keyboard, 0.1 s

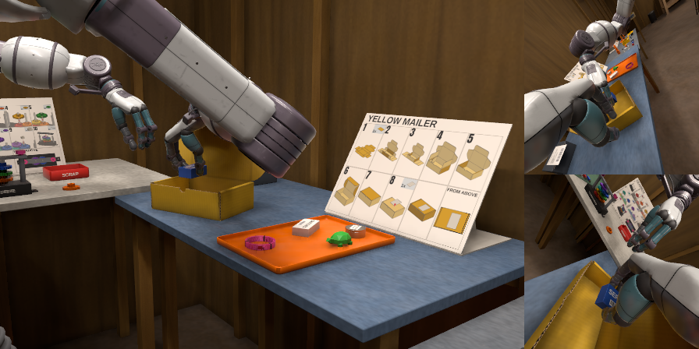R -201 249 1405, 18 95 26, -83 0 56, 41, tips 22 25 153, 30 86 155, 6 87 155. L -360 188 1475, 21 98 0, -83 17 53, 20, tips 21 -38 153, 30 -78 154, 6 -78 154. Base. Camera 362, 0 19 98, 100 0 0

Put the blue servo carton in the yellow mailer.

R> d2 f8 w3 x15
